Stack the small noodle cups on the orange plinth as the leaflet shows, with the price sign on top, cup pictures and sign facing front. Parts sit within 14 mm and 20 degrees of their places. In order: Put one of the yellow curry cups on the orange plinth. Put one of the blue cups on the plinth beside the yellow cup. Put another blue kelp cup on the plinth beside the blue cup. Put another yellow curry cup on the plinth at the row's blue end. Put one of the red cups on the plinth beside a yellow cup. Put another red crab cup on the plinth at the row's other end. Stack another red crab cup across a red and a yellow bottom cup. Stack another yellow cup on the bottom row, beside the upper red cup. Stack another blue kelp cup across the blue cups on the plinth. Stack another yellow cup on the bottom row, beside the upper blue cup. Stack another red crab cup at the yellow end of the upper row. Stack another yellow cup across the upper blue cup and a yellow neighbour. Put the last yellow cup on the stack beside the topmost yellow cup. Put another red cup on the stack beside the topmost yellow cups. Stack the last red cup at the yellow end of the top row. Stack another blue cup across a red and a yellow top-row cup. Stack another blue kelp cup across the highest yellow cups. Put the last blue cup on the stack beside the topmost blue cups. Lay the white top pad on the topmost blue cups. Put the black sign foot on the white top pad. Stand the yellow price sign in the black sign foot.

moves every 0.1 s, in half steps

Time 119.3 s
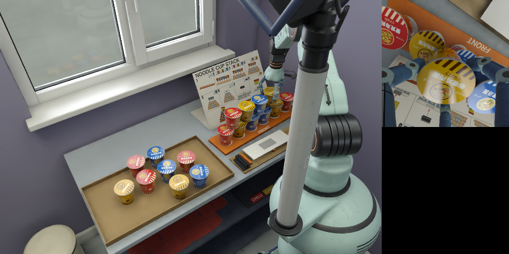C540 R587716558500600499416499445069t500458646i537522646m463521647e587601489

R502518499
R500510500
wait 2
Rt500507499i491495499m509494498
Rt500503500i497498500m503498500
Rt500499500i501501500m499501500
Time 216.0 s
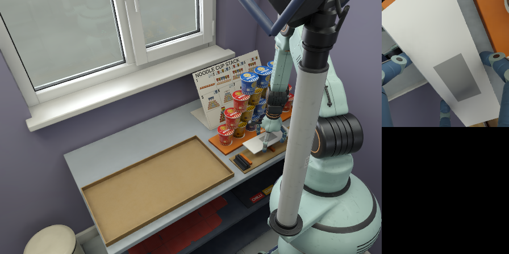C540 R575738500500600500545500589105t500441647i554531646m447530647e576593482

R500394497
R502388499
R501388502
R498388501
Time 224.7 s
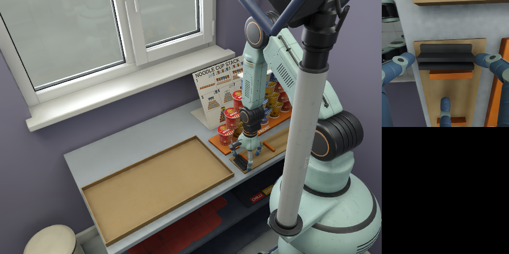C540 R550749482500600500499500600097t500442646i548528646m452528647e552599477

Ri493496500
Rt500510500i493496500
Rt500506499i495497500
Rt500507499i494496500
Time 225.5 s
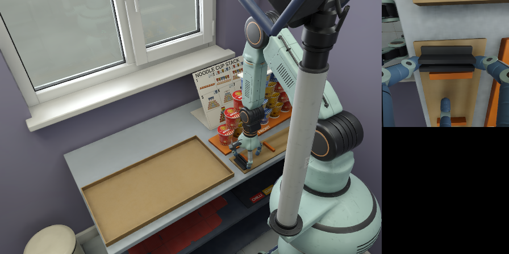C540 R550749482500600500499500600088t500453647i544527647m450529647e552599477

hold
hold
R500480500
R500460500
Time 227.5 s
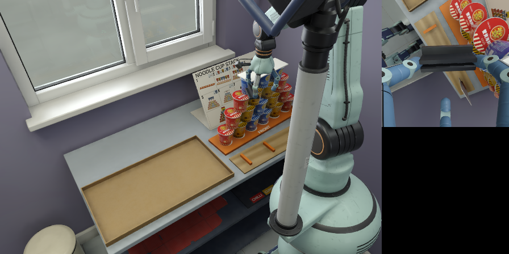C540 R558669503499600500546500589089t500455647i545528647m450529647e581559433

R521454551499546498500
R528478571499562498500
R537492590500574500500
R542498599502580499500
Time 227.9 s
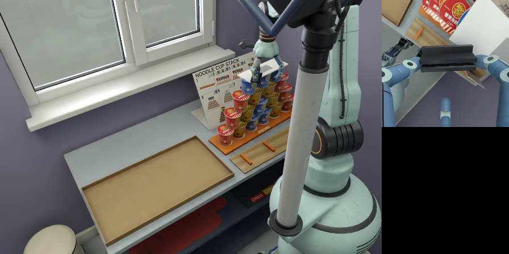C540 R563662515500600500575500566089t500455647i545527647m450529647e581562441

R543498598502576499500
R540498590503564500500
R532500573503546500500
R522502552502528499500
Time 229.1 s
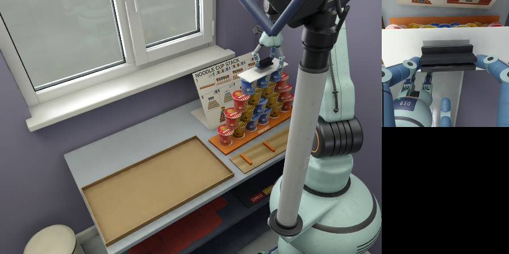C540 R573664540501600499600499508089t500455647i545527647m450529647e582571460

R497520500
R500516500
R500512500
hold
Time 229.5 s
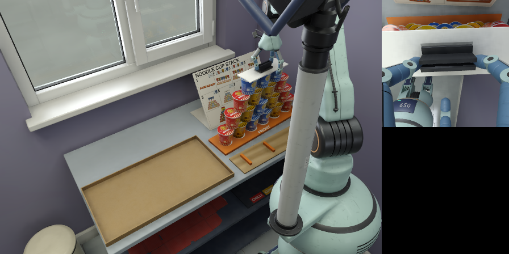C540 R573668540502600499600498508089t500455647i545527647m450529647e581572461

R500502500
hold
hold
Rt500499500i497498500
R500498500t500501500i499500500
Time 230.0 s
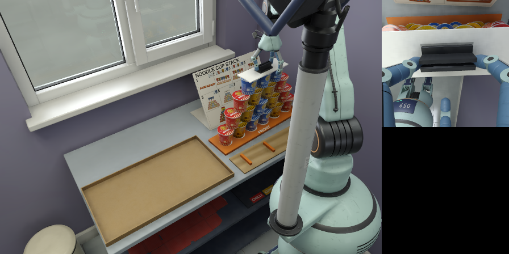C540 R573668540502600499600498508089t500453647i545528647m450529647e581572461

R500486500t500498500i502501500m498501500
R500472500t500497500i504502500m496502500
R499460498t500487500i508503500m494504500
R500456500t500487500m497501500
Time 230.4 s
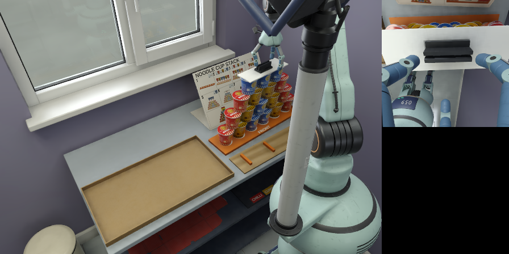C540 R573661540502600499600498508101t500446647i550530647m445532647e582571459

R500460500t500491500i502500500m501499500
R500468500t500498500m504497500
R500480500
R500494500
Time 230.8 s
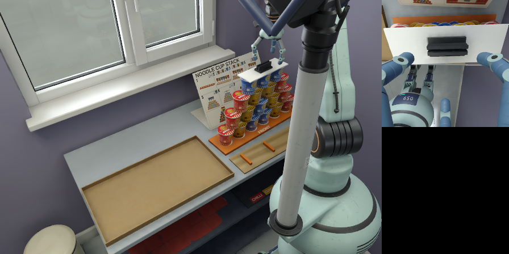C540 R573655540502600499600498508103t500441647i551530647m448530647e582570458

hold
hold
R518490500500490500500t500505500i496497500m504498500
R540482500498474501500t500511500i491494500m510495500
R561496497498452501500m510495500
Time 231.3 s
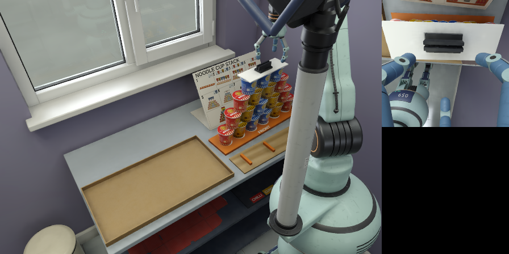C540 R577654540502600499599499517094t500445647i548528647m452528647e584570457

R577516496498430501500t500508500i491495500m510494500
R578526495498418501500t500504500i490494500m510494500
R575530498500412500500t500506500i490494500m510494500
R572534498499410498500t500511500i489494500m511494500
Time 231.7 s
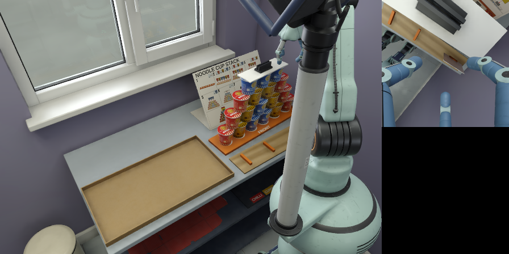C540 R594658540500600499572500569071t500454647i537521647m464521647e589569457

R570538497499410498500t500512500i489494500m511494500
R567544497500410500500t500513499i489494499m510494499
R565550496500414500500t500511499i495497499m505497499
R554556498500432500500t500506500i496497500m504498500
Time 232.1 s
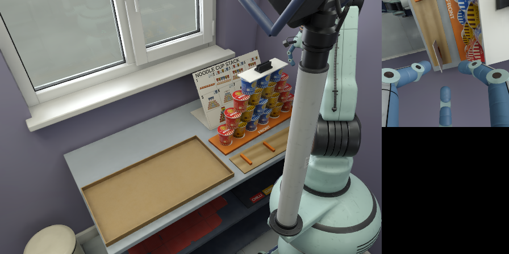C540 R609668539500600500513500599044t500469646i525515647m475515647e595572460

R543562500500448500500t500502500i499500500m500499500
R538582498499454498500t500502499i494497498m505497498
R538602498502456499500t500501500i499500500m501499500
R541616498502458499500t500504499i495497498m505498498
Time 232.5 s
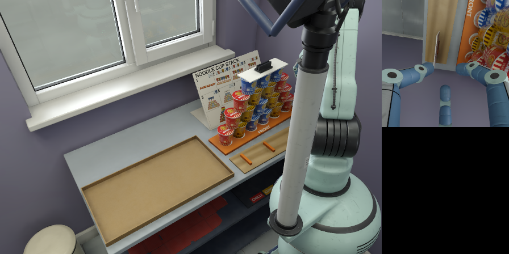C540 R618686539500600500475500597036t500472646i522513646m478513646e600577468

R543618497500460500500t500507498i493496497m507496497
R541612498500466500500t500500501i501500501m499501501
R534600499502472499500t500498501
R527576500502480499500
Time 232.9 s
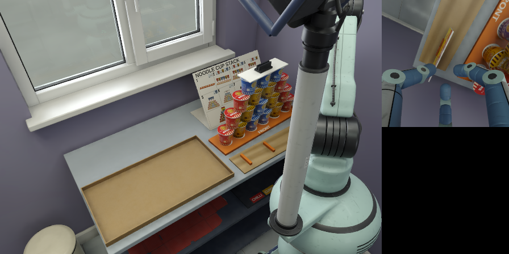C540 R627711538500600499451500587033t500474646i521512646m479512646e607589478

R518552500502488499500
R510528499i501501500
hold
hold
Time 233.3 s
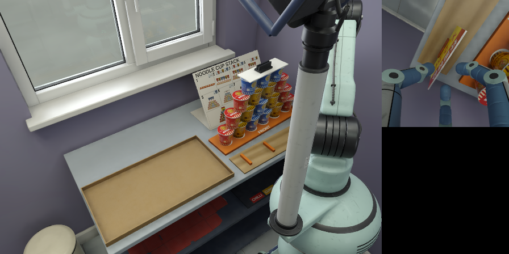C540 R630718538500600500446500584037t500473646i523513647m477513647e609593481

R500498500500500500500
hold
R500504500
R502520499
R502538499501500502500
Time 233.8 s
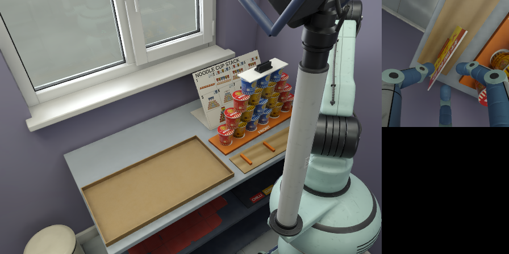C540 R630720538500600500446500584037t500473646i523514647m477513647e610594482

R502544499
R501542502
R500532500
R500520500
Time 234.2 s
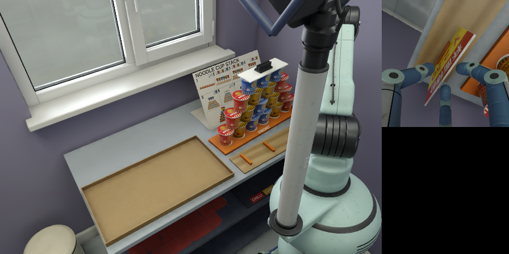C540 R630729538499600500446499584037t500473646i523514647m477513647e611600485

R499510498
hold
R500500500
hold
Rt500505500i496497500m505497500
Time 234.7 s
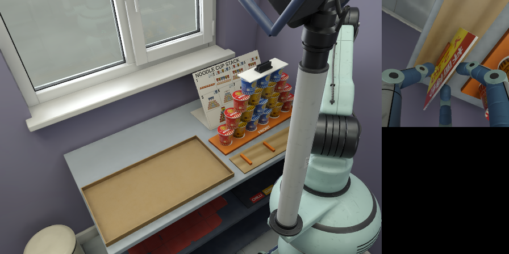C540 R630730538500600500446499584037t500473646i523514647m477513647e611600485

hold
Rt500505500i496497500
Rt500505500i495497500m505497500
Rt500505500i495498500m505497500
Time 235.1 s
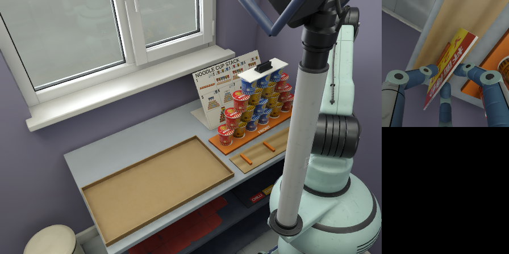C540 R630730538500600500446499584025t500480647i518510647m483510647e611600485

Rt500505500i495498500m505497500
Rt500505500i495497500m505497500
Rt500505500i495497500m505497500
Rt500505500i495497500m505497500
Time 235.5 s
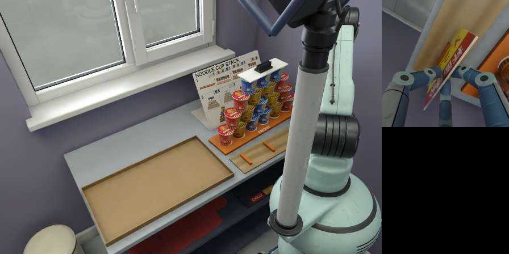C540 R630730538500600500446499584012t500486647i512507647m488507647e611600485

Rt500505500i495497500m505497500
Rt500505500i495497499m505497499
Rt500503500i495497499m505497499
Rt500499499i495497499m501499499
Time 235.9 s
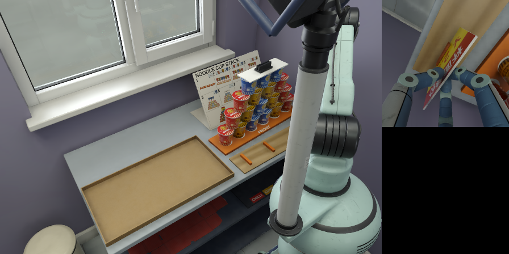C540 R630730538500600500446499584004t500489647i508505647m493505647e611600485

Rt500499499
Rt500505498i497498498m504497498
Rt500510496i494496495m509494494
Rt500514494i490493492m514492491
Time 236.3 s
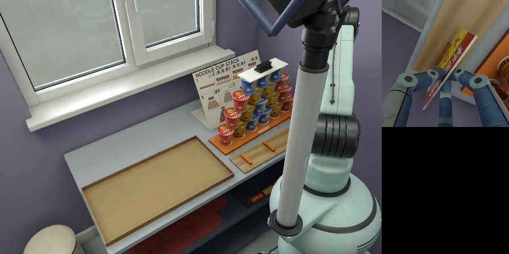C540 R630730538500600500446499584001t500490647i506505646m493505646e611600485

Rt500512495m513492492
R500496500t500511495m512492493
R500472500t500510495i490492493m511491493
R500446500
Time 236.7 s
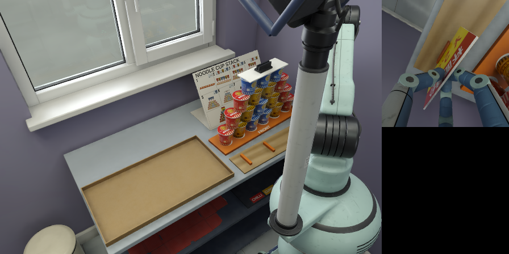C540 R630726538500600501446499584000t500490647i506505646m494505646e611599484

R493428501
R484418503
R470408505499498498500
R457402506
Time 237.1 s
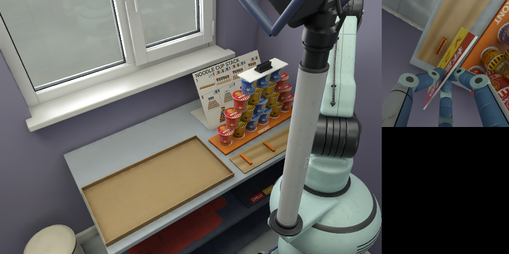C540 R625707539500600501445500584000t500490647i506505646m494505646e607588477

R450402507
R446404508497500500500
R444406509
R443404510497498500500
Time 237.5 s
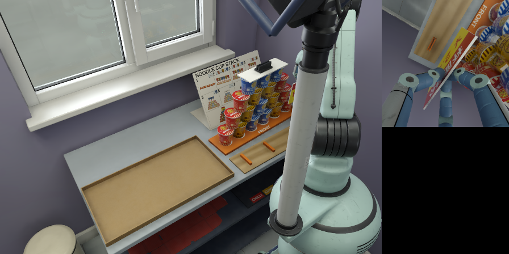C540 R613685541501600500445501584000t500490647i506505646m494505646e599578469

R441404509m511490492
R441404509497498500500
R443404510
R443406510497498500500i489493493m512492492
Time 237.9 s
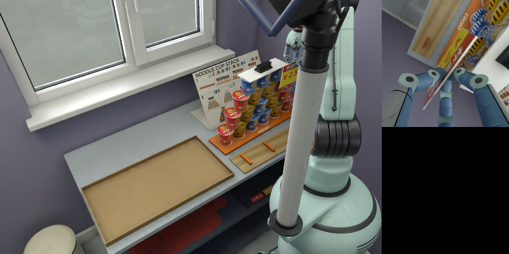C540 R600663543502600498444502583000t500490647i506504646m494504646e592573462

R441408509
R438412509497498500500
R434422510
R433436511497498500500
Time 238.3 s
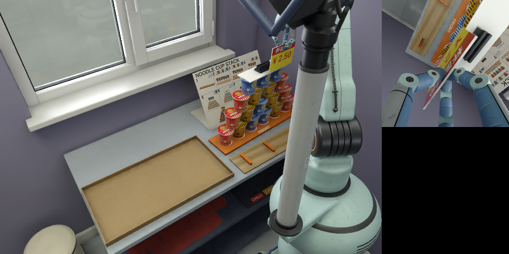C540 R586645545502600497443504582000t500490647i506505646m494505646e587571460

R430454511
R430468511
R440484510500498500500
R454500508
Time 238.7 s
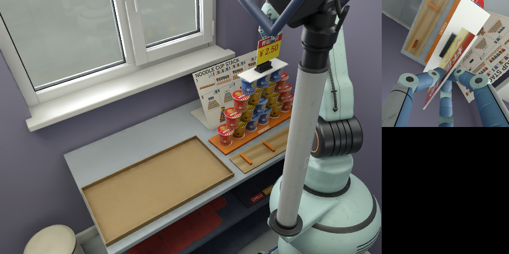C540 R572639547503600496441505581000t500490647i506505646m494505646e582573463

R474504504
hold
hold
hold
